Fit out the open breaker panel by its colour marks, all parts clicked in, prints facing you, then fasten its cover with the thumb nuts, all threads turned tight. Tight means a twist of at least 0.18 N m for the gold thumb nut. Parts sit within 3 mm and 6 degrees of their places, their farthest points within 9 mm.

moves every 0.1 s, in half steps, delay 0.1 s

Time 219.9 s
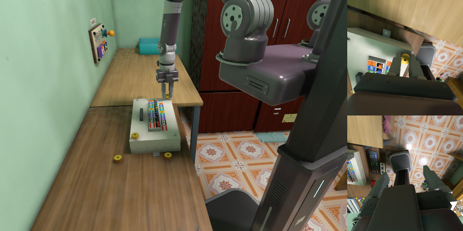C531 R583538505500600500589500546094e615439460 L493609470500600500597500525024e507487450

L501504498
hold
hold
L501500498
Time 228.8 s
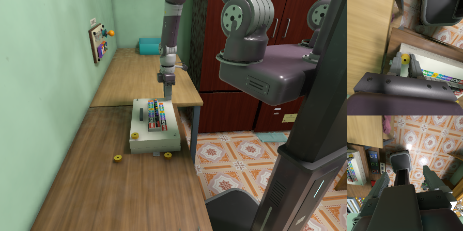C531 R583538505500600500589500546094e615439460 L493611470500600500507500400022e507488450

L500498500501606498500
L500498500501606498500
L500498500501606498500
L500498500501606498500
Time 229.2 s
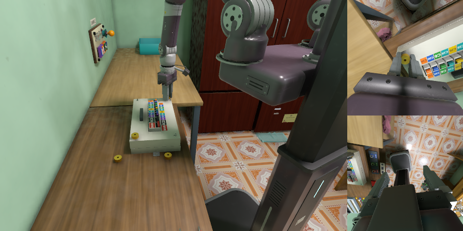C531 R583538505500600500589500546094e615439460 L493611470500600500435500424022e507488450

L499498502501606498500
L499498502501606498500
L499498502503606499500
L499498502503606499500
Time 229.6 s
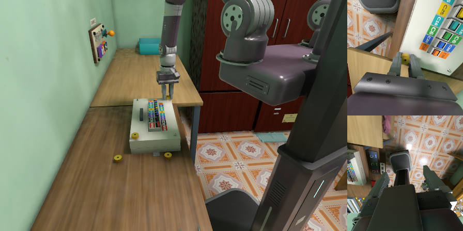C531 R583538505500600500589500546094e615439460 L493611470500600499400500492022e507488450

L499498502501606498500
L502498501501606498500
L502498501501606498500
L502498501501606498500
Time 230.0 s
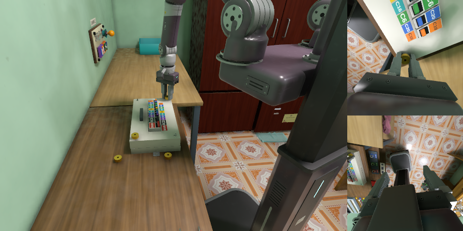C531 R583538505500600500589500546094e615439460 L493611470499600500424500565022e507488450

L502498501501606498500
L502498501501606498500
L502498501501606498500
L502498501501606498500
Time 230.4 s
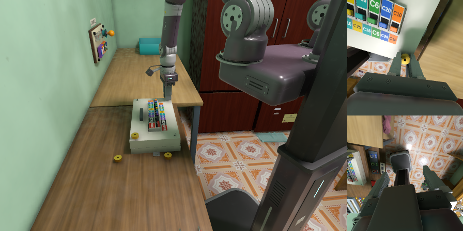C531 R583538505500600500589500546094e615439460 L493611470499600500492500600022e507488450

L502498501501604498500
L502498501501598498500
L502498501501564498500
hold
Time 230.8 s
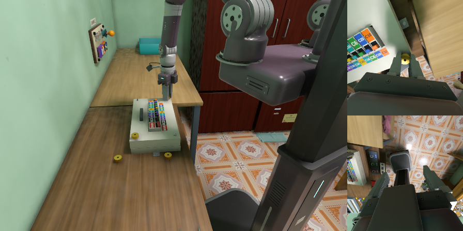C531 R583538505500600500589500546094e615439460 L493611470499600500559500581022e507488450

hold
hold
L502498501501500498515
hold
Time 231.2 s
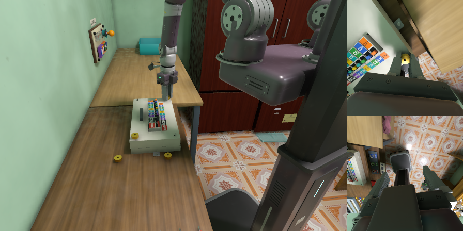C531 R583538505500600500589500546094e615439460 L493611470499600500563500578027e507488450

L502498497
hold
L501498498500476500500
L501498498500434500500
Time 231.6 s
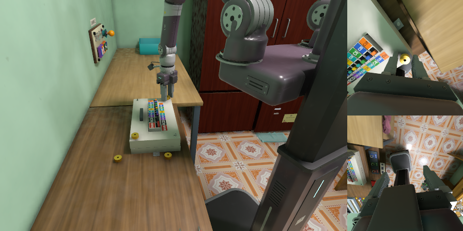C531 R583538505500600500589500546094e615439460 L493611470500600501562499579037e507488450

L501498498499404502500
L501498498499394502500
L503498499500394500500
L503498499500394500500
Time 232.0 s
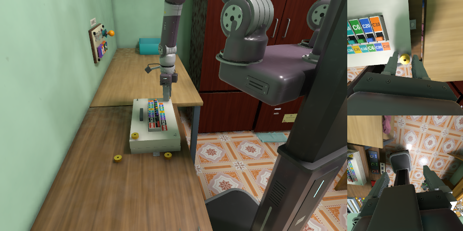C531 R583538505500600500589500546094e615439460 L493611470500600501498499600037e507488450

L501498498499394502500
L501498498499394502500
L501498498500394500500
L501498498500394500500
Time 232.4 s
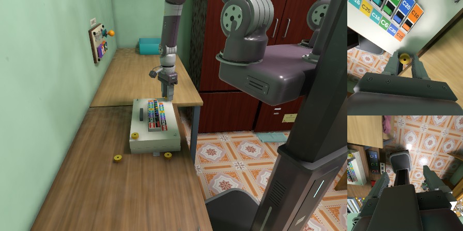C531 R583538505500600500589500546094e615439460 L493611470499600500428499569037e507488450

L501498498500394500500
L501498498500394500500
L500498500499392502500
L502498501499392502500
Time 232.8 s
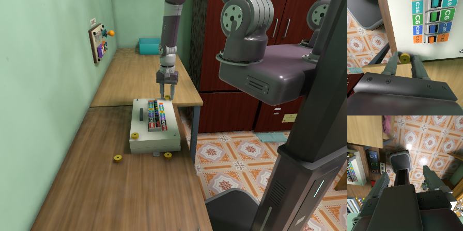C531 R583538505500600500589500546094e615439460 L493610470500600500400500498037e507488450

L503498499500394500500
L502498497500394500500
L501498498500394500500
L501498498500394500500
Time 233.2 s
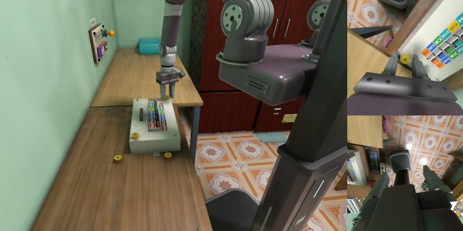C531 R583538505500600500589500546094e615439460 L493610470500600500431500428037e507488450

L501498498499394502500
L501498498499394502500
L503498499500394500500
L503498499500392500500
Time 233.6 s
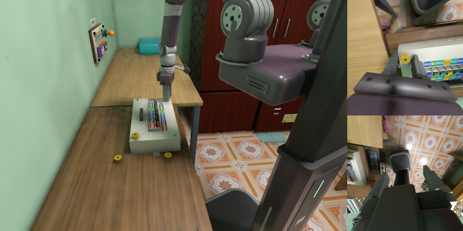C531 R583538505500600500589500546094e615439460 L493610470500600499502499400037e507488450

L501500498499392502500
L501500498499394502500
L501498498500394500500
L501498498500394500500
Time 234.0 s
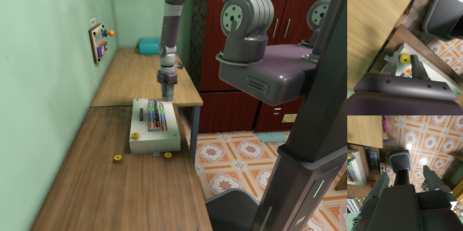C531 R583538505500600500589500546094e615439460 L493611470500600499572499431037e507489450

L501498498499394502500
L501498498499394502500
L502498501501416503500
L503498499502458501500
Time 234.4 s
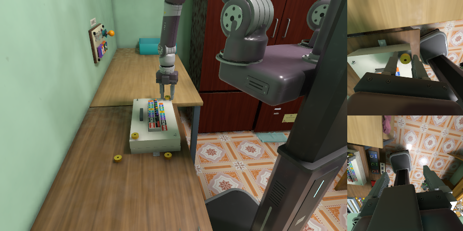C531 R583538505500600500589500546094e615439460 L493611470501600500600499501037e507489450

L501498498500490500500
hold
hold
hold
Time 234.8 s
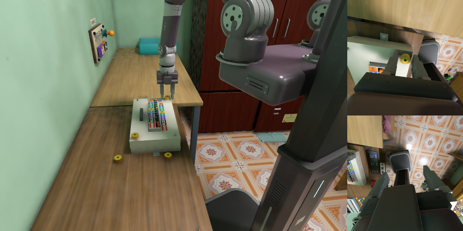C531 R583538505500600500589500546094e615439460 L493611470501600500599499511037e507489450

L503498499500500500462
hold
L501498498
hold
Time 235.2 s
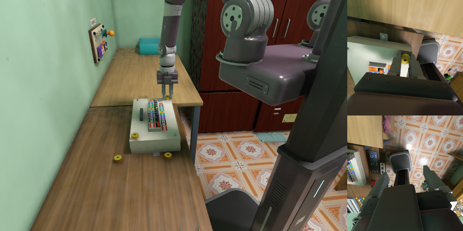C531 R583538505500600500589500546094e615439460 L493611470501600500599499511022e507489450

L501498498500524500500
L501498498500566500500
L501498498500596500500
L501498498501604498500
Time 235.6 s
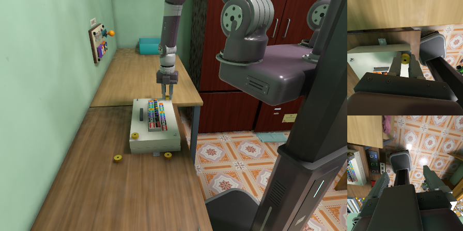C531 R583538505500600500589500546094e615439460 L493611470500600500595500470022e507489450

L501498498501606498500
L501498498501606498500
L498498499501606498500
L498498499501606498500
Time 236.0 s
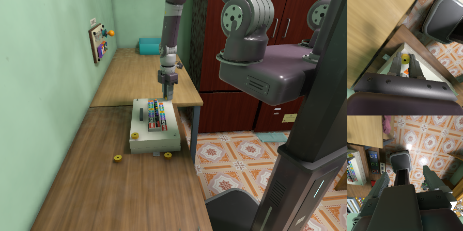C531 R583538505500600500589500546094e615439460 L493611470500600500547500412022e508489450

L498498499501606498500
L498498499501606498500
L498498499501606498500
L498498499501608498500
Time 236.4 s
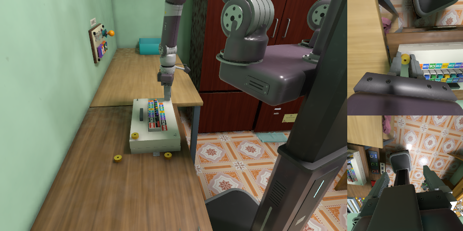C531 R583538505500600500589500546094e615439460 L493611470500600500471500404022e507489450

L499498502500606500500
L499498502500606500500
L499498502501606498500
L499498502501606498500
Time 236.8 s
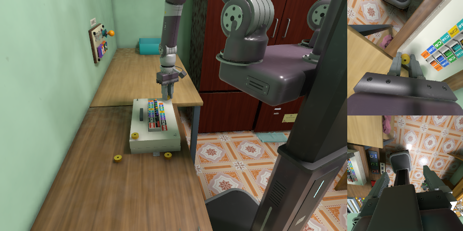C531 R583538505500600500589500546094e615439460 L493611470500600500412500453022e507489450

L499498502501606498500
L499498502501608498500
L499498502503606499500
L501496503503606499500
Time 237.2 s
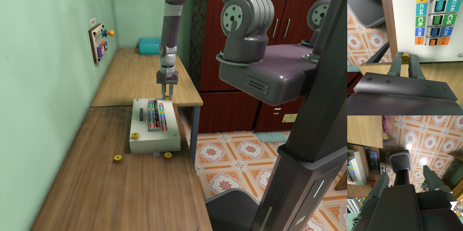C531 R583538505500600500589500546094e615439460 L493611470499600500404500529022e507489450

L501496503501606498500
L501496503501606498500
L502496501501606498500
L502496501501606498500
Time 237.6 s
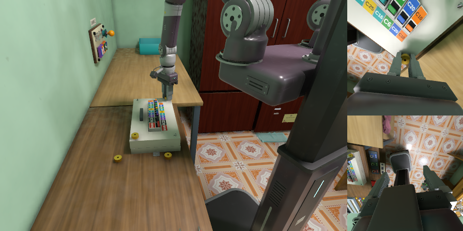C531 R583538505500600500589500546094e615439460 L493611470499600500453500588022e507488450

L502496501501606498500
L502496501501606498500
L502496501501608498500
L502496501501606498500
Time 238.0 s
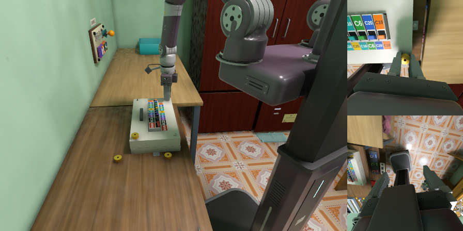C531 R583538505500600500589500546094e615439460 L492611470499600500529500596022e507488450

L503496499501584498500
L503496499501542498500
hold
hold
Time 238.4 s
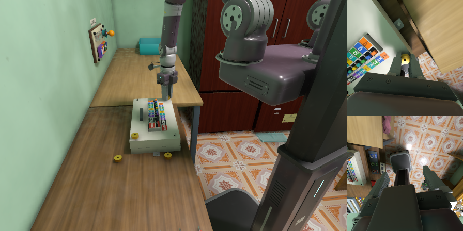C531 R583538505500600500589500546094e615439460 L493611470500600500563500578022e507488450

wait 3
L503494499
hold
hold
L503494499501500498515
hold
hold
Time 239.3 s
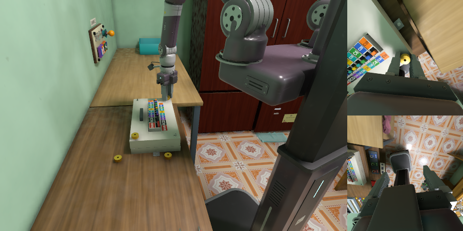C531 R583538505500600500589500546094e615438460 L493610470500600500563500578037e507488450

hold
L501500498500476500500
L501500498500436500500
L501498498499406502500
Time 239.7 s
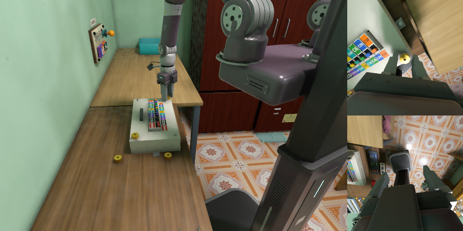C531 R583538505500600500589500546094e615439460 L493610470500600501545499589037e507488450

L501498498499394502500
L503498499500394500500
L503498499500394500500
L501498498499392502500
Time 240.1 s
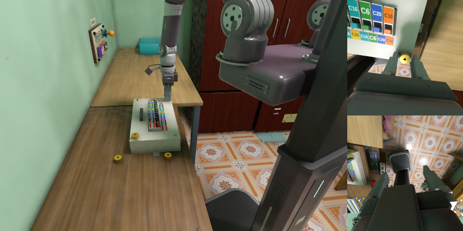C531 R583538505500600500589500546094e615439460 L493610470500600501469499595037e507488450

L501498498499392502500
L501498498500394500500
L501498498500394500500
L501498498500394500500
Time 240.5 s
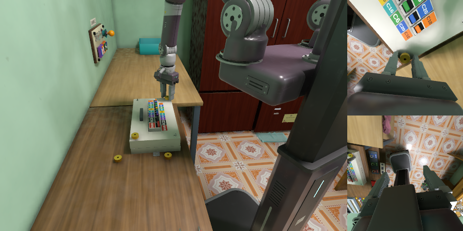C531 R583538505500600500589500546094e615439460 L493610470500600500411500545037e507488450

L503498499499394502500
L501498498499394502500
L501498498500394500500
L501498498500394500500
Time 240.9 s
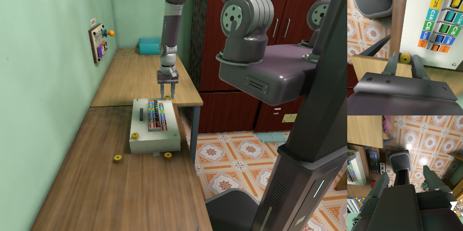C531 R583538505500600500589500546094e615439460 L493610470499600500405499469037e507488450

L501498498500394500500
L503498499500394500500
L503498499499392502500
L501498498499394502500
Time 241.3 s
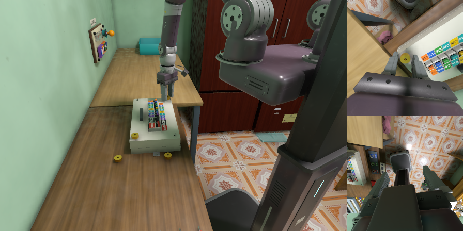C531 R583538505500600500589500546094e615439460 L493610470500600500455500411037e508488450

L501498498500394500500
L501498498500394500500
L501498498499394502500
L501498498499392502500
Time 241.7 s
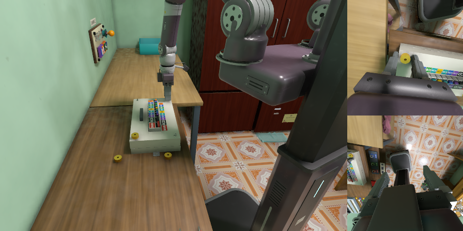C531 R583538505500600500589500546094e615439460 L493610470500600499531499405037e507488450

L503498499500394500500
L503498499500394500500
L501498498499394502500
L501498498499394502500
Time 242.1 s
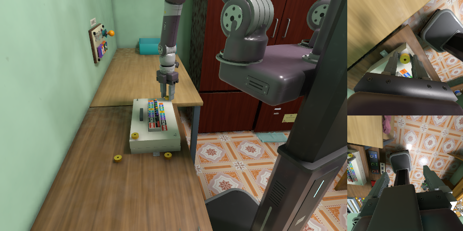C531 R583538505500600500589500546094e615439460 L493610470501600499589499455037e507488450

L500498500501394503500
L501498498501416503500
L501498498500458500500
hold
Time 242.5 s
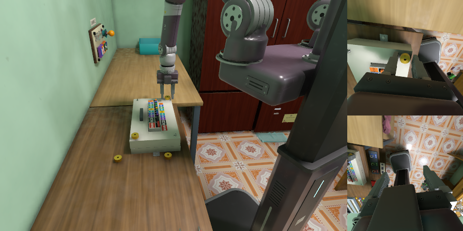C531 R583538505500600500589500546094e615439460 L493610470500600500599500511037e507488450

hold
hold
L503498499500500500462
hold
hold
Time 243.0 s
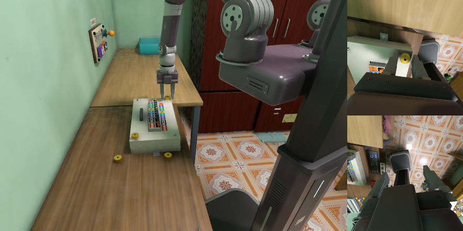C531 R583538505500600500589500546094e615439460 L493610470501600500599499511023e507488450

hold
hold
hold
L501498498500546500500
L501498498500592500500
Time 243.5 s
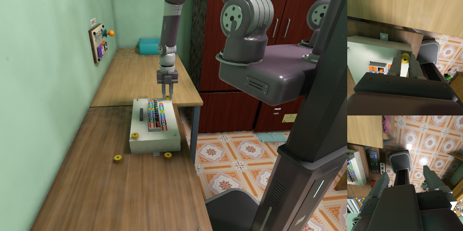C531 R583538505500600500589500546094e615439460 L493610470500600500599500488022e507488450

L501498498500610500500
L501498498501610498500
L501498498501610498500
L501498498501610498500
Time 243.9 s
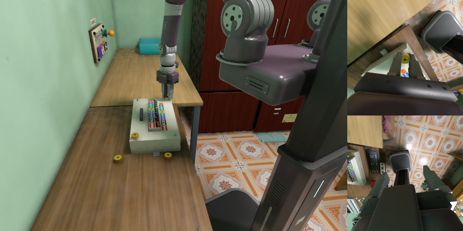C531 R583538505500600500589500546094e615439460 L493610470500600500568500426022e508488450

L501498498501612498500
L500498500501612498500
L500498500501612498500
L500498500501612498500
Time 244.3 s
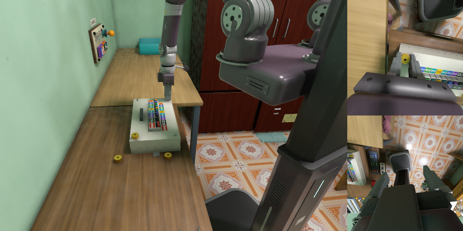C531 R583538505500600500589500546094e615439460 L493610470500600500482500402022e508488450

L500498500501610498500
L500498500500612500500
L500498500500612500500
L500498500501614498500
